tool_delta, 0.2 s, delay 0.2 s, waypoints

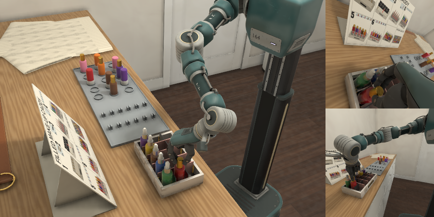R 71 798 787, 0 100 1, -92 -1 39, 14, tips 15 32 124, 24 61 125, 6 62 125, -10 42 56, -22 41 51. Base. Camera 913, 1 60 80, 100 -2 0

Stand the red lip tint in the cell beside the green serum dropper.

R500500516500500500486t501514496i499493499m499494498r500499501l500500500 B499499500
